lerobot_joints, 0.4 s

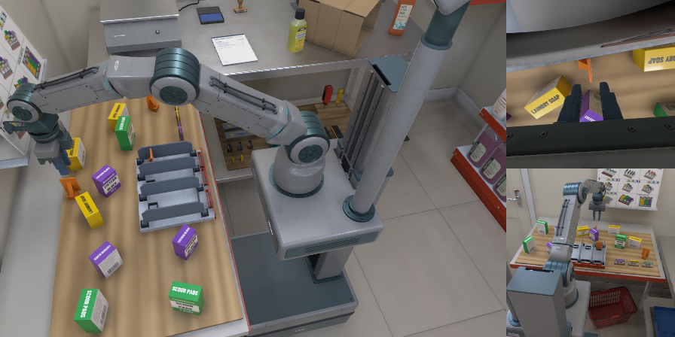R joints 1 49 -15 63 12 70 -12, 700 -105 130, -1 0 -100, -8 -100 0, 24. Torso joints 532. Base. Camera 379 640 918, -18 -62 -77, -97 23 4
{"j1.pos": 1.5, "j2.pos": 49.2, "j3.pos": -15.4, "j4.pos": 63.0, "j5.pos": 12.2, "j6.pos": 69.7, "j7.pos": -11.6, "grip.pos": 22, "t1.pos": 532.5, "forward.pos": 0.0, "left.pos": 0.0, "turn_left.pos": 0.0}

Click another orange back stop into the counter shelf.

{"j1.pos": 1.9, "j2.pos": 51.4, "j3.pos": -14.5, "j4.pos": 62.1, "j5.pos": 12.2, "j6.pos": 67.9, "j7.pos": -13.6, "grip.pos": 22, "t1.pos": 532.5, "forward.pos": 0.0, "left.pos": 0.0, "turn_left.pos": 0.0}
